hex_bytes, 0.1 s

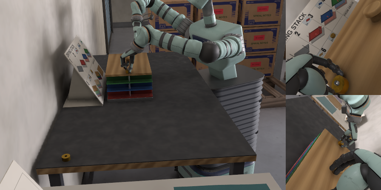R -37 398 1669, 0 100 -1, -15 -1 -99, 45, tips 13 11 105, 17 68 105, 3 68 105. L -85 466 1409, 0 100 0, 96 0 -28, 5, tips -3 -28 104, 28 -55 106, 6 -37 59. Base. Camera 1444, -1 39 92, 100 3 0

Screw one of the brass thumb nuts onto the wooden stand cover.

80080080080080080070F800800800800800800800800800800800800800800800D6184482D8017CB7D4807800800800800800800
